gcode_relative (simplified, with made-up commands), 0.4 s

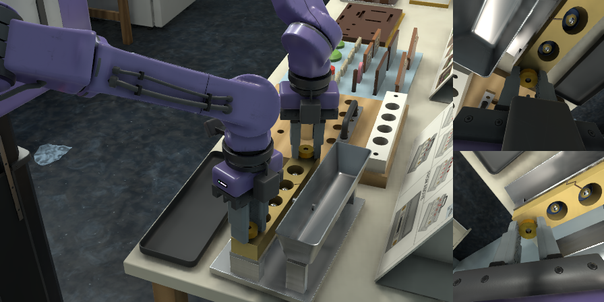R 527 40 105, 0 0 -100, 22 97 0, 26. L 503 267 104, 0 0 -100, -85 -53 0, 27. Base. Camera 901 -550 724, -47 68 -57, 83 55 -3

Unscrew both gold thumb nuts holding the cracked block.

T1 G91 G1 X0.0 Y0.0 Z0.0 A0.0 B0.0 C7.9 S0.0
T2 G91 G1 X0.0 Y0.0 Z0.0 A-0.1 B-0.1 C7.8 S0.5
